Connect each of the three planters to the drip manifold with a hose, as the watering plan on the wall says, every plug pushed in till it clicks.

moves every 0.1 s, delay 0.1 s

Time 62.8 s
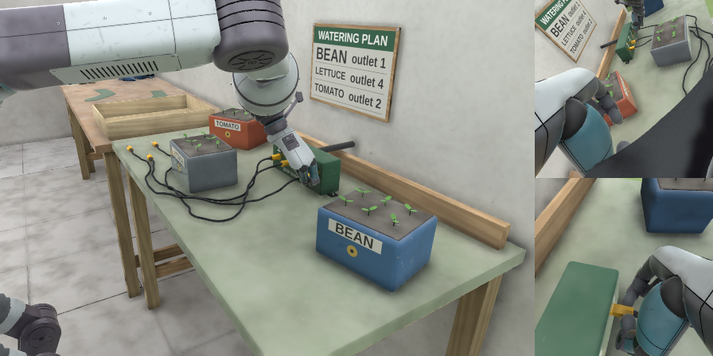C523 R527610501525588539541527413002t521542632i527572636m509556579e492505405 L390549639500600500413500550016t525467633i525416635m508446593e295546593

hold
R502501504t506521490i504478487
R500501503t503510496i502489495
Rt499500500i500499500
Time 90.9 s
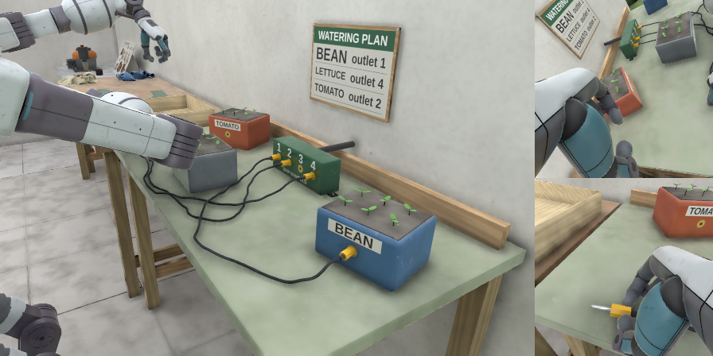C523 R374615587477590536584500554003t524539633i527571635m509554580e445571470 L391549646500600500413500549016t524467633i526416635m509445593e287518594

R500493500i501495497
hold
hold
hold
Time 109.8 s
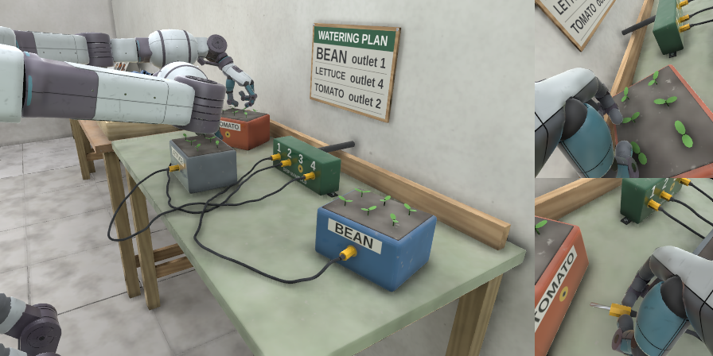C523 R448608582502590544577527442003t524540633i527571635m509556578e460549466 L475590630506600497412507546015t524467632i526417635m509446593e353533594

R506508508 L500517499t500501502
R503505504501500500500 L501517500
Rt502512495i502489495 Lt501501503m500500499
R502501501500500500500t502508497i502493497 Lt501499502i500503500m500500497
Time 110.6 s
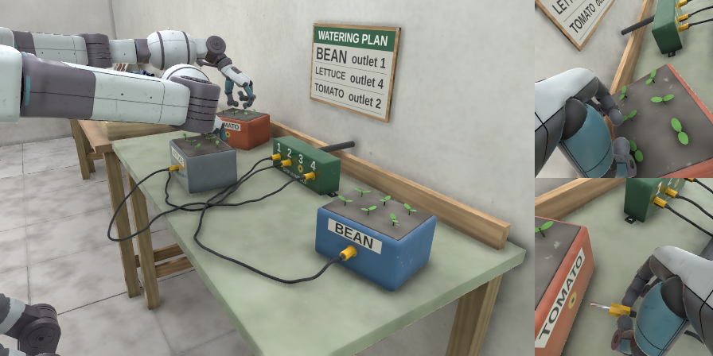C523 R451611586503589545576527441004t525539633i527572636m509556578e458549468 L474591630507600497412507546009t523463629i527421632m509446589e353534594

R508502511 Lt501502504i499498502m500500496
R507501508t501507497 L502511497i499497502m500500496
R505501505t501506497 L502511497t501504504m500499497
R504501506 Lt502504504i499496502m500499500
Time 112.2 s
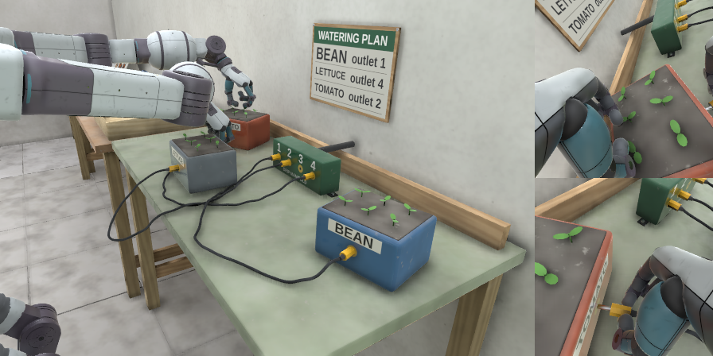C523 R456611593503590544575527440002t524540632i527571635m509556579e452547474 L474590630506600497412507546010t522463629i526420633m509446590e352534594

R502501505 L497512493
R503501508499501501500m500500499 L497512494
R505500510
R505501511 L500512497
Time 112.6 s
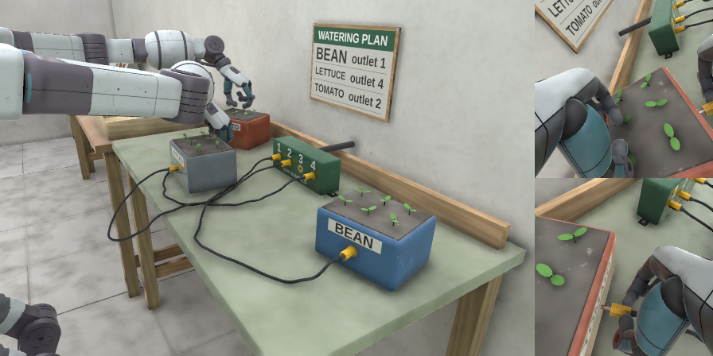C523 R457611594502590543574527439002t524541633i527571636m509556579e451547476 L473590628506600497412507547012t520464629i526417634m509446591e350534594

R506501511
R507501513i505477485
R506502513
R505502512
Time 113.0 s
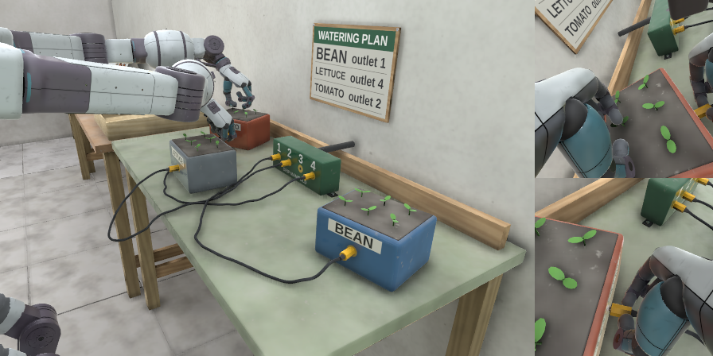C523 R458610597503590543574527439002t523541633i527571636m509556578e448546478 L473590627506600498412507546012t521464630i526417634m509446591e349534595

R504501509
hold
hold
hold
R501502504499499500500t502512495i502487494 L501510502
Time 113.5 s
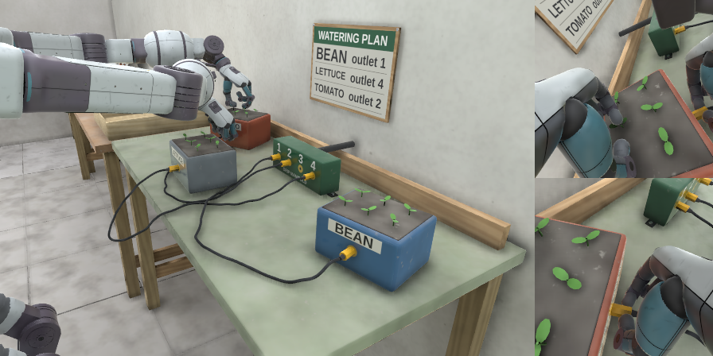C523 R459610599503590543574527439002t523541632i527571636m509556578e446545480 L473590627507600497412507546012t522465631i526418634m509446591e349534595

Rt500500499i500499500 L502506504
R501502504t500499500i500500499 L503498504
R500502503i500500499 L502487504
Rt501500500 L498473504t500502501m500500502e497486502
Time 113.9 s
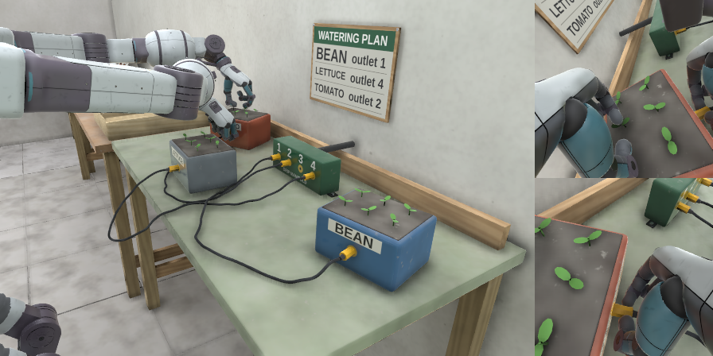C523 R459610599503590543574527439005t522539633i527573636m509556578e446545480 L473589628506600497412507546014t524466633i526417635m509446591e350533594

R499499500t500499500i500501500 L494462504e495481503
R499491499t501495500i500504500m500500501 L489457505e491482503
R499481499t501491500i499510499m500499507 L486455506e491480504
R498471499t501491502i498512499m500498509 L483454507
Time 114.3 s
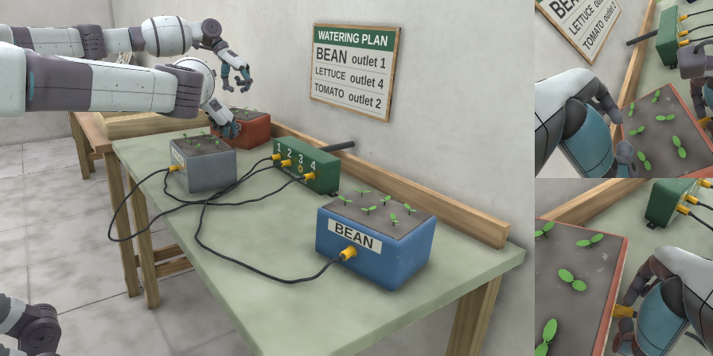C523 R459608599502590543575527439010t523536633i527576636m509556579e446544480 L470573630506600497412507546015t524467633i526417635m509446593e348527596

R498462498t501496501i499507500m500498509e508476499 L481454507500500501500
R497455495t501500500m500500507e511468497 L476458508500501502500
R495451491t500502499m499501505e513466495 L471463508501501502500
R491457479499502500500i500499500e518465489 L461477510501501502500
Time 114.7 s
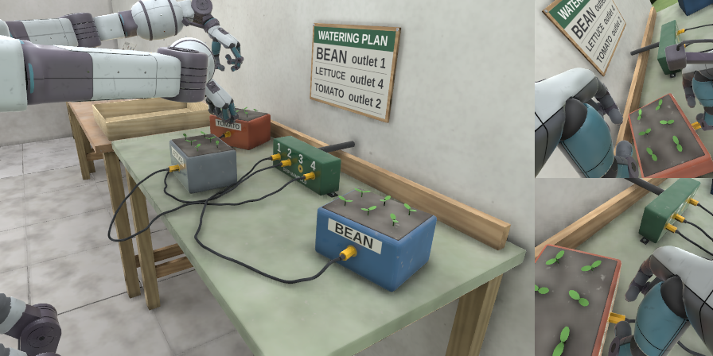C523 R458590598503590543575527439019t524530633i525586635m509554590e450535479 L461554634505600498412506547016t524467633i526417635m509446593e342518597

R486465467498504499500t500501500e522467482 L454490512500501502500
R482475457497506498500m500500501e523468478 L451499513500501502500
R480481453497506498500e521475479 L451501513500501502500
R481481453496506499500e518472479 L453501512500501502500
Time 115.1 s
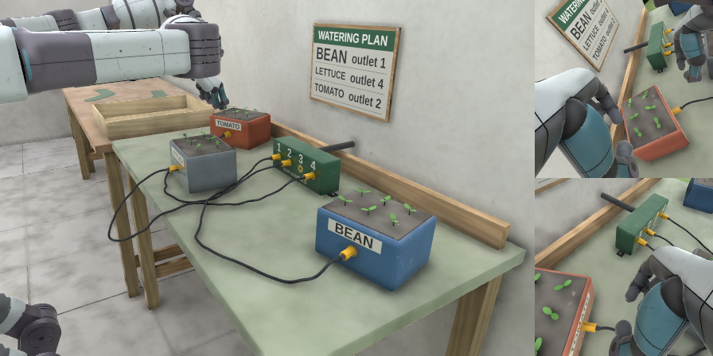C523 R452576582509591541571523434018t524531633i525585635m508554593e459520472 L441549639503600499412503548016t524467633i526417635m509446593e327516599

R481478454496506499500e514470482 L458501511500501502500
R482475457496505499500e510464484 L468500508500501502500
R483477461496505499500e507464485 L479501506
R488481470497504500500e504475490 L490500503
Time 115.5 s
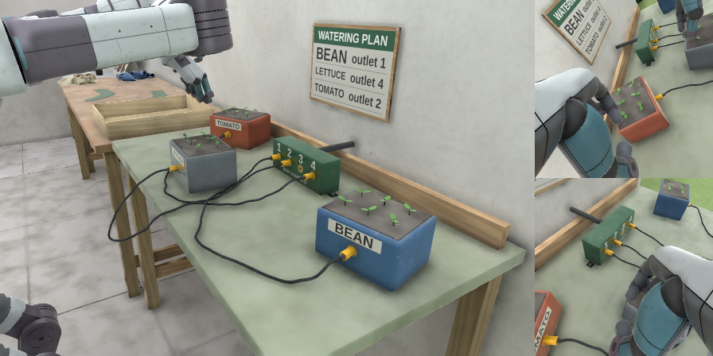C523 R444567563514591538567519428017t524532633i525585635m508554593e466507463 L424549643501600500413501549016t524467633i526417635m509446593e314516599

R492489479497503500500 L498501501500500501500
R497495490
hold
R500501500
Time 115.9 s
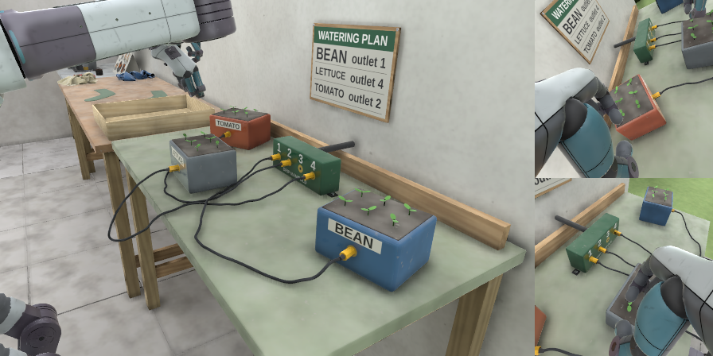C523 R441562555517592535564517425017t524532633i525585635m508554593e468500460 L423549643500600500413500550016t524467633i526417635m509446593e313516599

hold
hold
hold
L500500500
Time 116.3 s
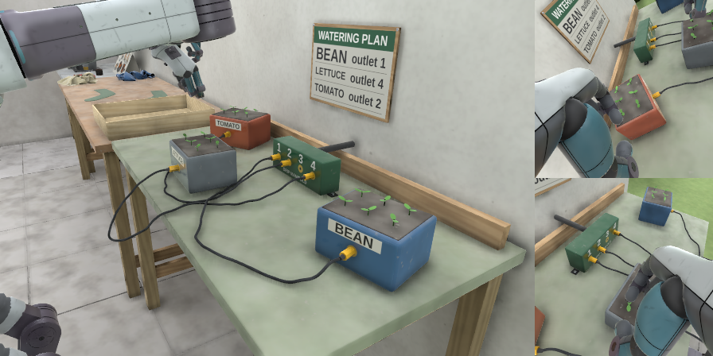C523 R441562555516592535564517425017t524532633i525585635m508554593e468500460 L423549643500600500413500549016t524467633i526417635m509446593e313516599

hold
hold
hold
hold
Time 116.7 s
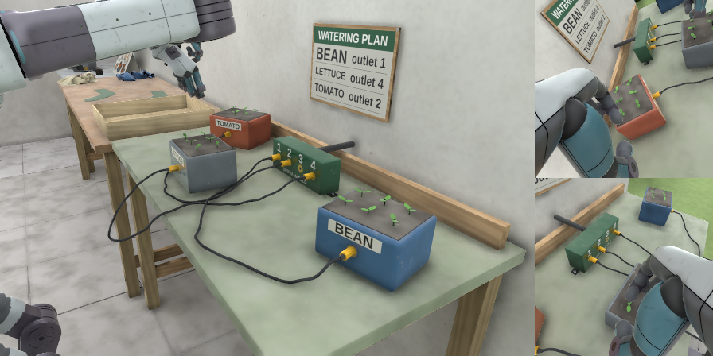C523 R441562555516592535564517425017t524532633i525585635m508554593e468500460 L423549643500600500413500550016t524467633i526417635m509446593e313516599

hold
hold
hold
hold
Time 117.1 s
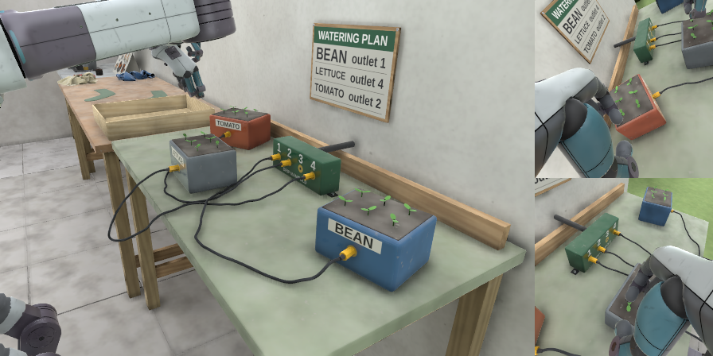C523 R441562555516592535564517425017t524532633i525585635m508554593e468500460 L423549643500600500413500549016t524467633i526417635m509446593e313516599

done
